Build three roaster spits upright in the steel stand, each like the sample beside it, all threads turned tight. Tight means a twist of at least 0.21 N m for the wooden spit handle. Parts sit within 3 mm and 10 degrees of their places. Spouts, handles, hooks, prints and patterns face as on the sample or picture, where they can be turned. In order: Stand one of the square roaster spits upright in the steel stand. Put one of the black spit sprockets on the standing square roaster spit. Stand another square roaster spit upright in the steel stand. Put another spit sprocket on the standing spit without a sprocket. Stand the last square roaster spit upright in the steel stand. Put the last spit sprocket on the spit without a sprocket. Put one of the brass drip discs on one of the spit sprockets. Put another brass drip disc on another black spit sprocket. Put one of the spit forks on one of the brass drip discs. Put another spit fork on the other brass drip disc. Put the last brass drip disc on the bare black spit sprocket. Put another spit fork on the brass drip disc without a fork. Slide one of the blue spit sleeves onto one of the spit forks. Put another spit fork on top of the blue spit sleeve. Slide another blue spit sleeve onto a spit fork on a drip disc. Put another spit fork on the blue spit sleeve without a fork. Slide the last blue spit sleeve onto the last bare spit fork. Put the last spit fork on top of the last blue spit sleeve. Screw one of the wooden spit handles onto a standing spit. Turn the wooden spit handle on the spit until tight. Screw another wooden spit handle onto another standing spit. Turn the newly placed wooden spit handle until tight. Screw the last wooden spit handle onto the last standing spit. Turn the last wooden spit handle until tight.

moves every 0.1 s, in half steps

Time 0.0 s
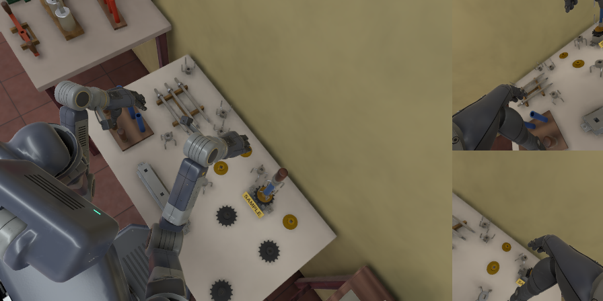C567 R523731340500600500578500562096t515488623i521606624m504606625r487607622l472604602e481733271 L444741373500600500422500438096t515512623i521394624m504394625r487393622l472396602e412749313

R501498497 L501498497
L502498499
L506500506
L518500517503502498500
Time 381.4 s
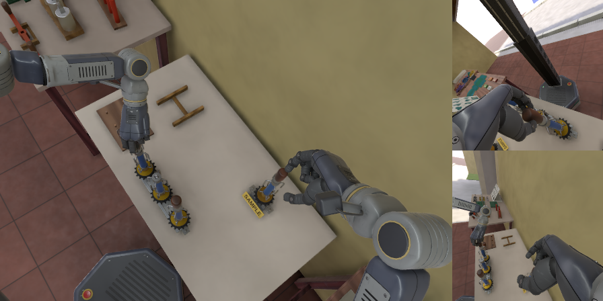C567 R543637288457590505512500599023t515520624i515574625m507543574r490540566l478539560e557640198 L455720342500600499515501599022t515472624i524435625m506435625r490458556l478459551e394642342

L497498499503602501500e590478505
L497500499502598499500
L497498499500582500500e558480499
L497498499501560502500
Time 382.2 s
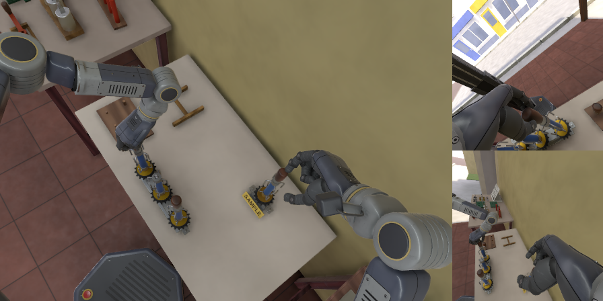C567 R544637287457590505512500599023t515520624i515574625m507543574r490540566l478539560e557640198 L455720342499600500579501561022t515472624i524435625m506435625r490458556l478459551e412637343

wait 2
Lt499492498i499504499m500504499
L497498499500494500500t501500500i500501500m500501500
L499498498500476500500t500501500i500498500m500499500
L497500499502452499500t500502500i500497500m500497500
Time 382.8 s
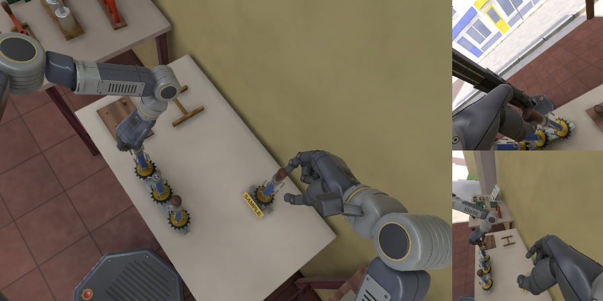C567 R544637287457590505512500599024t515520624i515574625m507543574r490540566l478539560e557640198 L455720342499600500574501568025t515474624i524434626m506434625r490458556l478459551e411638343

L497500499501428497500t500503500i500496500m500496500e459514502
L496500499499408498500t500505500i500494500m500494500r500501502l500501501
L496500499500400500500l501503503e428518497
L496498499500400500500t500502500r500501506l501502505
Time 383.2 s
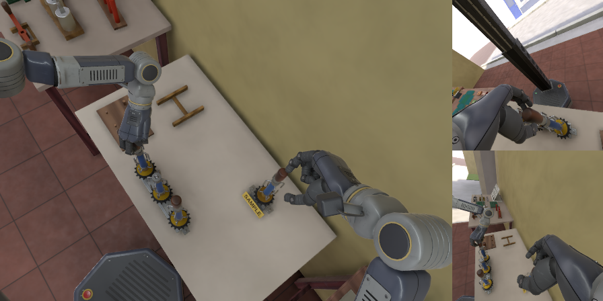C567 R544637287457590505512500599024t515520624i515574625m507543574r490540566l478539560e557640198 L455720342499600500517500598035t515478624i524428626m506428625r490459558l478460552e398641343

L497498499499400498500r500501504e407516485
L497498497499400498500m501500500
L497498497500400500500r500500502l500500502e406508473
L499500496500400500500r500500502
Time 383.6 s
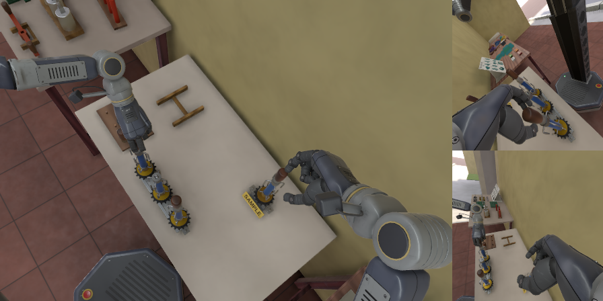C567 R543637287457590505512500599023t515520624i515574625m507543574r490540566l478539560e557640198 L455720342500600500444500583037t515479624i524427626m506427625r490460562l479461557e377644338

L499500498500400500500r500500502l500500502e415498464
L499498498500404500500r500500502
L497498499502422499500r500500502l501500502e452474481
L499498498501440497500r500500502e479456500
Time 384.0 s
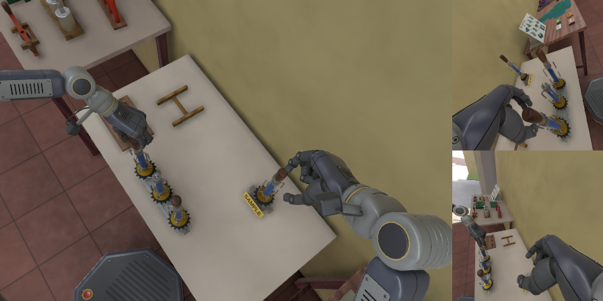C567 R543637287457590505512500599024t515520624i515574625m507543574r490540566l478539560e557640198 L455720342500600500404500528037t515479624i524427626m507427625r490460565l479461559e361641332

L500498500500446500500
L500500500500450500500
L501500496499454498500e507470508
L500498494499456498500e485524486
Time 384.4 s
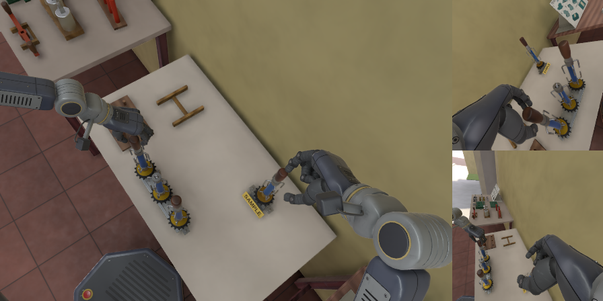C567 R544637288457590505512500599023t515520624i515574625m507543574r490540566l478539560e557640198 L455720342500600500401500490037t515479624i524427626m507427625r490460566l479461560e361631334

L499498496500456500500
L498498501500456500500
L498500501500450500500
L498500501501430502500
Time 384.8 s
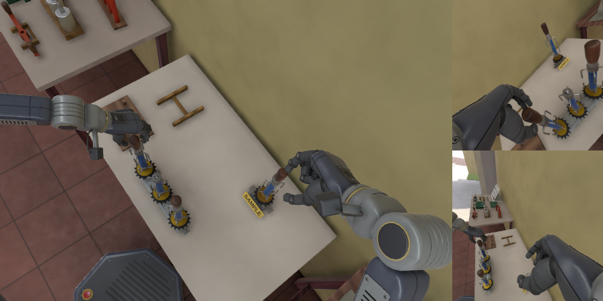C567 R543637287457590505512500599024t515520624i515574625m507543574r490540566l478539560e557640198 L455720342500600499410500456037t515479624i524427626m507427625r490460566l479461560e356648325

L498498501503412501500
L501498502502404499500
L500498500502404499500e576604453
L499500498501420502500
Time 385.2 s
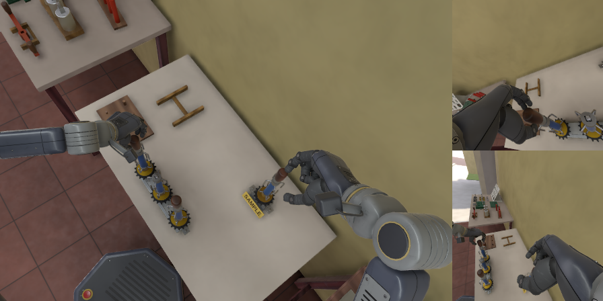C567 R543637287457590505512500599024t515520624i515574625m507543574r490540566l478539560e557640198 L455719342501600500459500409037t515479624i524427626m507427625r490460566l479461560e365675311

L497502497501442502500
L497502497501470502500
hold
hold
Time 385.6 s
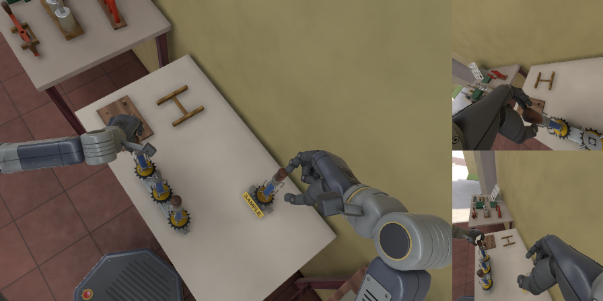C567 R544637287457590505512500599023t515520624i515574625m507543574r490540566l478539560e557640198 L455720342500600500485500401037t515479624i524427626m507427625r490460566l479461560e373682308

L497500499500500500500
L497500499i500502500m500501500
Lt500495500i500506500m500505500
Li500506500
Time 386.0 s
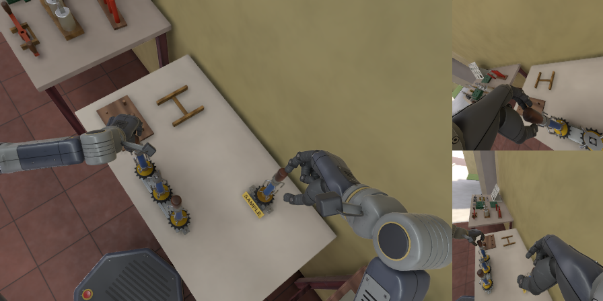C567 R544637287457590505512500599023t515520624i515574625m507543574r490540566l478539560e557640198 L455720342500600500486500401034t515478624i524429626m507429625r490460566l479461560e373682308

Li500506500m500505500
Lt500496500i500506500m500505500
Li500506500m500505500
Lt500499500i499502500m500501500
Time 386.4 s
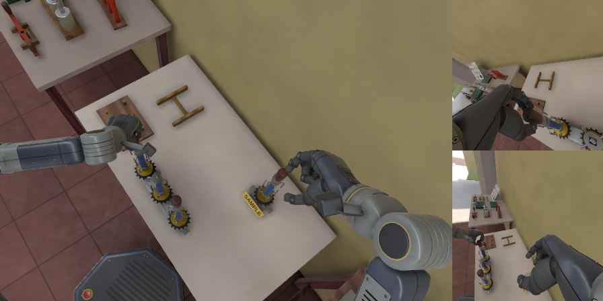C567 R544637287457590505512500599023t515520624i515574625m507543574r490540566l478539560e557640198 L455720342500600500486500401025t515475625i524436626m507435626r490460566l479461560e373682308

Lt501493498i499504498m499503498r500500499l500500499
Lt501486496i499507497m499505497r500500497l500500497
Lt501482495i499509497m499507497
Lr500500497l501500497
L497498499500514500500i498510498m500507498r500500497l501499497
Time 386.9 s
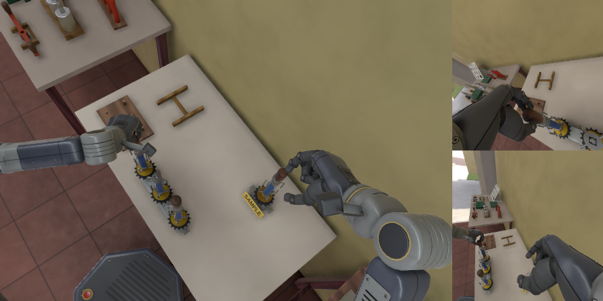C567 R544637287457590505512500599023t515520624i515574625m507543574r490540566l478539560e557640198 L455720342500600500486500401022t515473624i524435625m506435625r490460563l479461557e373682308

L497498499500538500500i498510497r500500497
L497498499500564500500r500500497l500500498e439444527
L497500499500586500500r500500497l500500498
L497500497500596500500e433390554
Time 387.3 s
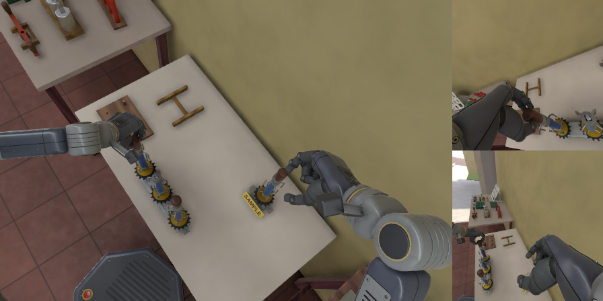C567 R544637287457590505512500599024t515520624i515574625m507543574r490540566l478539560e557640198 L455720342500600500443500418022t515473624i524436626m506436625r490460559l479461554e361670313

L497500497498596501500
L497500499497586499500r500499498l500499499
L499500498499566498500
L499500498499552498500
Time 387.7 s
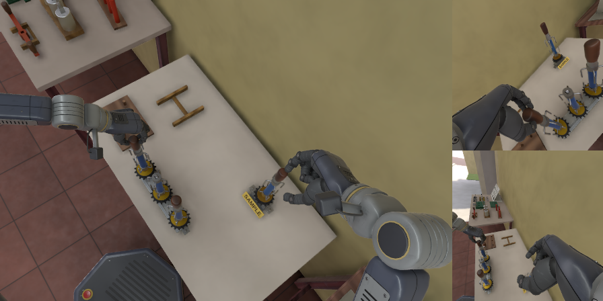C567 R543637288457590505512500599023t515520624i515574625m507543574r490540566l478539560e557640198 L455720342500600500406500467022t515473624i524436625m506436625r491459557l479460552e356643328

L497500499500546500500r499499499l500499499e529430539
L496500501502546499500e518474517
L497500499500550500500e503526497
L499500498500552500500r500498499e498570482
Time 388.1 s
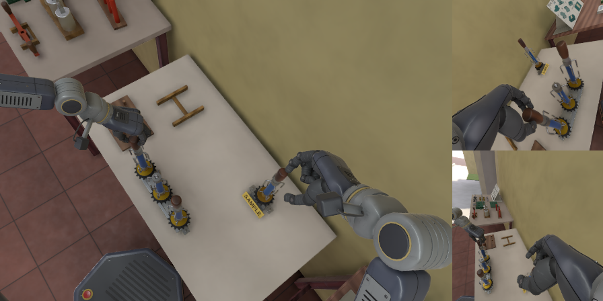C567 R544637287457590505512500599024t515520624i515574625m507543574r490540566l478539560e557640198 L455720342500600501400500502022t515473624i524436625m506436625r490458556l478459551e360636332

L499498498499554498500e506580479
L499498498500562500500e525564492
L499500498500580500500
L499500498500596500500
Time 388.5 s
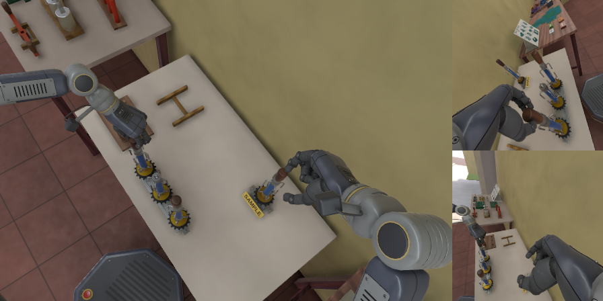C567 R543637287458590505512500599024t515520624i515574625m507543574r490540566l478539560e557640198 L455720342500600500413500549022t515473624i524436625m506436625r490457556l478459551e365650331

L499500498500602500500e592492547
L499500498501602502500
L499500498503602501500e604480537
L497500497500602500500
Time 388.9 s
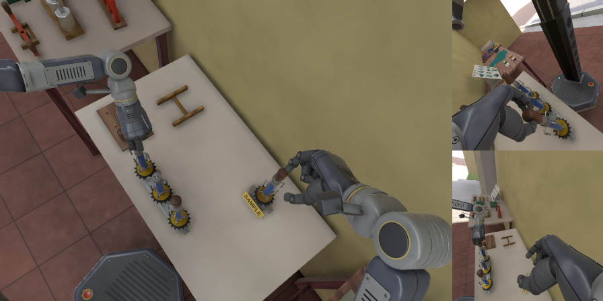C567 R544637288457590505512500599023t515520624i515574625m507543574r490540566l478539560e557640198 L455720342500600500472500596022t515473624i524436625m506436625r490457556l478459551e385647339

L497500497500602500500e603472522
L497500499502600499500e595466516
L497498499502600499500
L497498499501594502500e571478501
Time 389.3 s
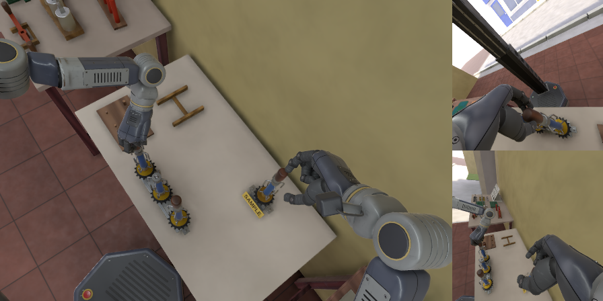C567 R544637287457590505512500599023t515520624i515574625m507543574r490540566l478539560e557640198 L455720342500600500547500588022t515473624i524436625m506436625r490457556l478459551e404641343

L497500499501576502500
L497498499500552500500
L497498499500526500500
hold
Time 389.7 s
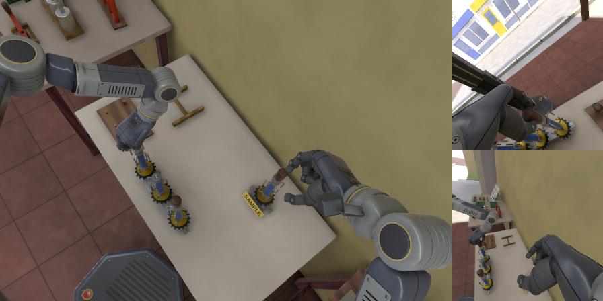C567 R544637287457590505512500599024t515520624i515574625m507543574r490540566l478539560e557640198 L455720342500600500579500561022t515473624i524436625m506436625r490457556l478459551e412639343

hold
hold
L497498499500498500500t500490498i499506499m500504499
L497498499500494500500t500498500i500501500m500501500
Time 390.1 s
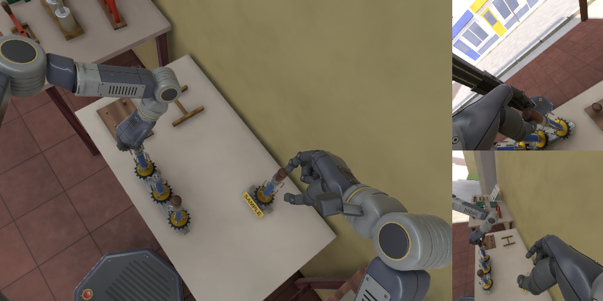C567 R544637287457590505512500599023t515520624i515574625m507543574r490540566l478539560e557640198 L455720342499600500579501562023t515473624i524435626m506436625r490457556l478459551e412639343

L497500499500474500500t500501500i500499500m500499500e494502500
L497500499499452498500t500502500i500498500m500498500
L496500499501428497500t501503500i500496500m500497500
L496500499500408500500t501505500i500493500m500493500r500501501l500501501e441518500
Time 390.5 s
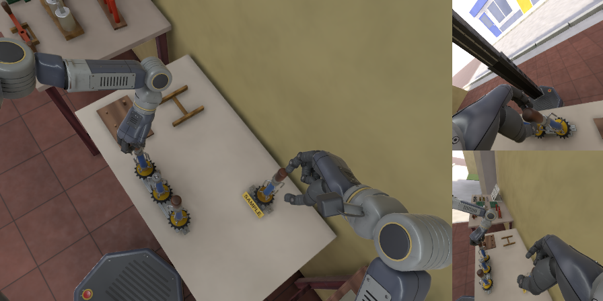C567 R544637287457590505512500599024t515520624i515574625m507543574r490540566l478539560e557640198 L455720342500600500545500589029t515476624i524432626m506432625r490457556l478459551e406641343

L496500499500400500500t500503500r500501502l501502503
L497500499500400500500t500502500r500502506l501502505
L497498497499400498500r500501504l500501503e409520484
L497498497499400498500r500503504l500500502
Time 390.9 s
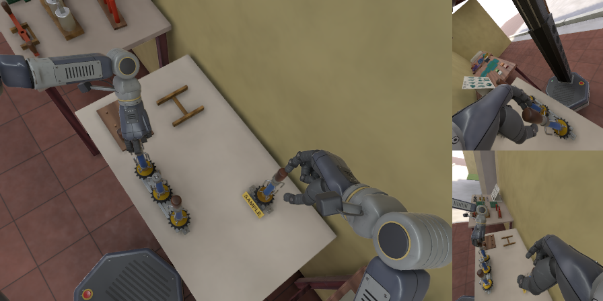C567 R544637288457590505512500599023t515520624i515574625m507543574r490540566l478539560e557640198 L455720342500600500470500595037t515479624i524427626m506427625r490459561l478461555e387645341

L497498499500400500500r500502503l500500502e404514469
L497498499500400500500r500501503
L497500497500400500500e415500462
L499498496500402500500r500500502l501500502
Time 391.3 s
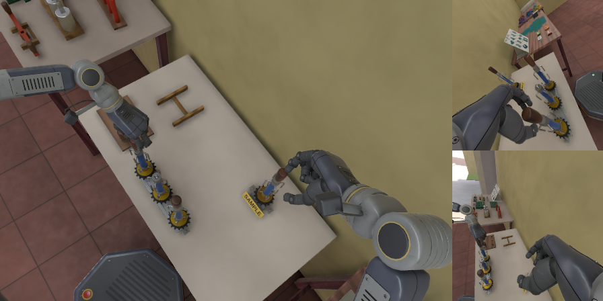C567 R543637287457590505512500599023t515520624i515574625m507543574r490540566l478539560e557640198 L455720342500600500412500548037t515479624i524427626m506427625r490461564l478461557e367647333

L499498498502416499500r500499502
L499500498502430499500e467472489
L499500498500436500500l500500501e480474496
L501498497499438498500e479514479
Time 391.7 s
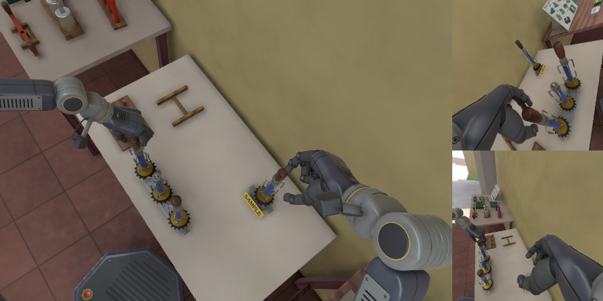C567 R544637287457590505512500599024t515520624i515574625m507543574r490540566l478539560e557640198 L455720342499600500400500496037t515479624i524427626m506427625r490460566l479461559e358642329

L501498496499438498500e477566455
L499498498500438500500
L498498501500432500500
L498500501500422500500
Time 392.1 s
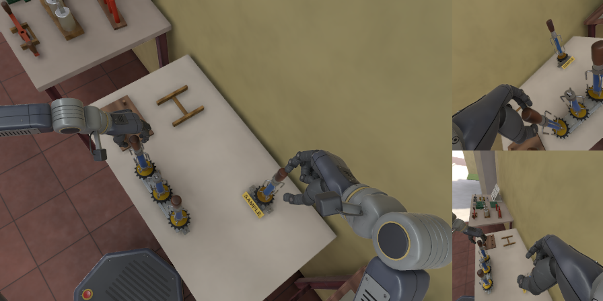C567 R543637287457590505512500599023t515520624i515574625m507543574r490540566l478539560e557640198 L455720342501600499415500448037t515479624i524427626m506427625r490460566l479461559e354659318

L499500503503412501500
L499498503503404501500
L500498500501406502500
L499500498501422502500
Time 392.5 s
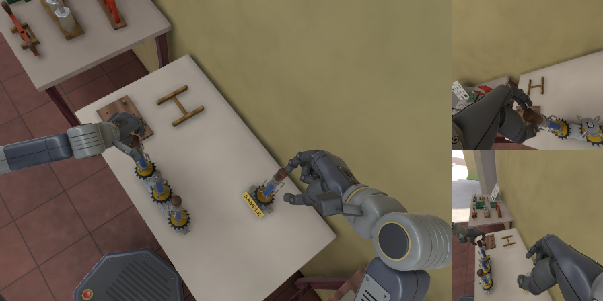C567 R544637287457590505512500599023t515520624i515574625m507543574r490540566l478539560e557640198 L456719342501600500467500406037t515479624i524427626m506427625r490460566l479461559e367682303

L497504497501444502500
L495504497501472502500
hold
hold
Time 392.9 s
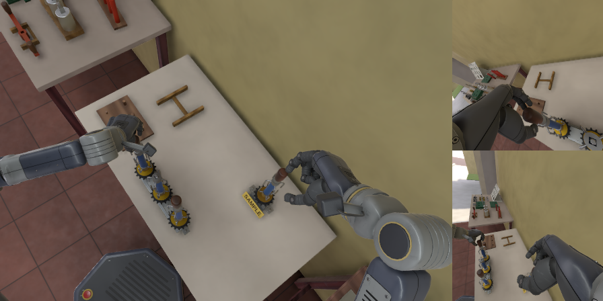C567 R544637287457590505512500599023t515520624i515574625m507543574r490540566l478539560e557640198 L455720342500600500486500401037t515479624i524427626m506427625r490460566l479461559e376687299

hold
hold
Lt500498500i500504500m501502500
Lt500495500i500507500m501505500
Li500507500m500505500
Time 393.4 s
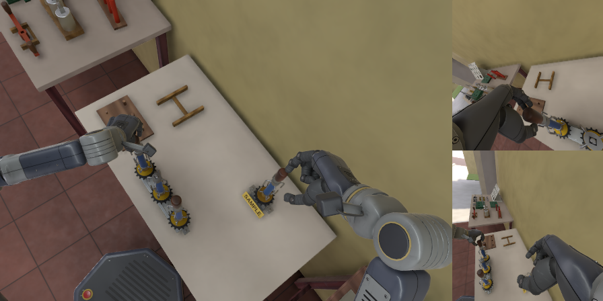C567 R544637287457590505512500599023t515520624i515574625m507543574r490540566l478539560e557640198 L455720342500600500485500401032t515477624i524431626m507429626r490460566l479461559e376687300

Lt500496500i499507499m500506500
Lt500496500i499507499m500506500
Lt500501500i500502500m500506500
Lt500498499i500502499m500501499
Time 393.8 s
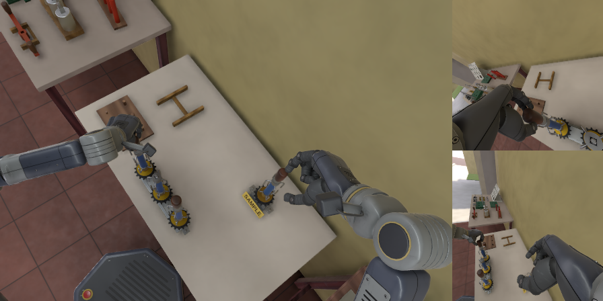C567 R544637287457590505512500599023t515520624i515574625m507543574r490540566l478539560e557640198 L455720342500600500485500401025t515475624i524436625m507435626r490460566l479461559e376687300

Lt501490497i499504498m500503498r500500499l500500499
Lt501485497i499506498m500504498r500500497l501500497
L497498499500516500500t501487497
L497498499500540500500i499507499m499505498r500500497l501499497
L497498499500566500500i499507498r500500497e430448532
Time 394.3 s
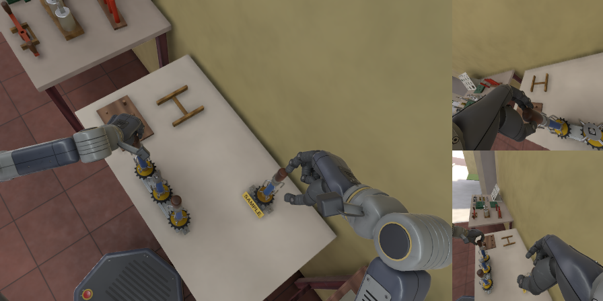C567 R544637287457590505512500599023t515520624i515574625m507543574r490540566l478539560e557640198 L456720342500600500465500406023t515473624i524435626m506435625r490460562l479460556e371685301

L497498499499588498500i499508498m500506498r500500497l500500498
L496500499499594498500t500487497r500500497l500500498
L495500497500592500500t501485496i498509497m500507497r500500497l500500498
L497500497500584500500t501484496m500508497l500499498
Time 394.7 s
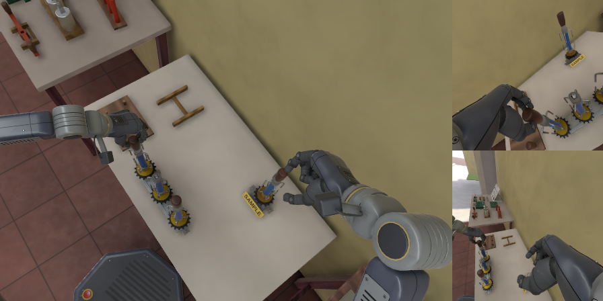C567 R543637287457590505512500599024t515520624i515574625m507543574r490540566l478539560e557640198 L455720342500600501413500451022t516473624i524436625m506435625r491460559l479460553e356665314

L500498500497572499500r500499498l500499498
L500498500497564499500
L498498501500562500500l500499499
L498498501502562499500t500484495r499499499l500499499
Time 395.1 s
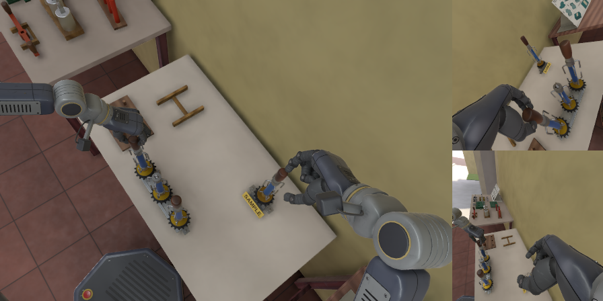C567 R544637288457590505512500599023t515520624i515574625m507543574r490540566l478539560e557640198 L455720342499600500400499498022t516473624i523436625m506436625r491459557l478459551e357644327

L500498500499564498500e523526505
L501498497499568498500e530548501
L499498496500582500500t500486497i499508498m500506498r500498499
L499498496500596500500t499489497i499507498m500505498
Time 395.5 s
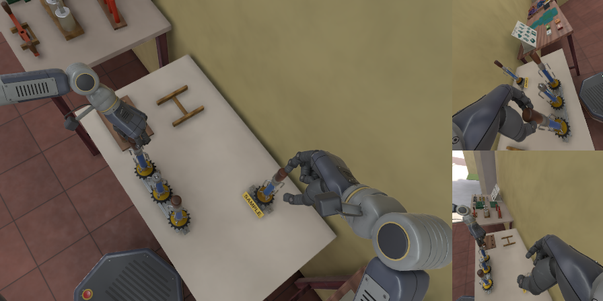C567 R543637287458590505512500599024t515520624i515574625m507543574r490540566l478539560e557640198 L455720342500600500415500553023t515473624i524436625m507435625r490458556l478458551e364650330

L499498498500602500500t499488497e587496544
L499500498500602500500t500486497i499508498m499506498
L499498498500602500500t500484496i499509498m499507498e603478541
L499498496500602500500m500508497
